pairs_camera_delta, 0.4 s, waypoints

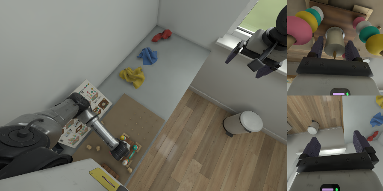R 345 -104 412, 0 38 93, -83 -52 21, 94. L -128 360 805, 0 38 92, 57 -76 31, 62. Base. Camera 1790, 0 -38 -92

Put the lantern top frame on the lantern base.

L: position x=-7 y=-10 z=-52 rotation rx=+0.0 ry=+0.1 rz=+0.0 grip=-17 | base forward=+0 left=+0 turn_left=+0.0
